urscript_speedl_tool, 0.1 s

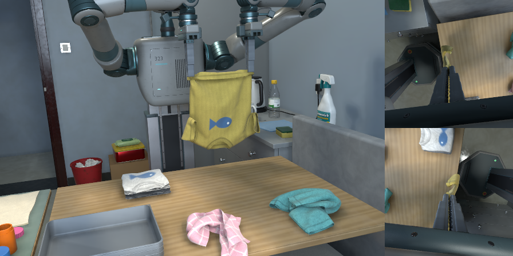R -13 100 1302, 0 100 -1, -26 1 97, 4. L 212 99 1362, 0 100 0, 26 0 -96, 4. Base. Camera 478, -1 23 97, 100 5 0

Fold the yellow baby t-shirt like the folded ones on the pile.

speedl(in_tool([0.000, 0.000, 0.000, 0.00, 0.00, 0.00]), a=5) # right
rq_move(243) # right
speedl(in_tool([0.000, 0.000, 0.000, 0.00, 0.00, 0.00]), a=5) # left
rq_move(243) # left
set_base([0.000, 0.000, 0.00])
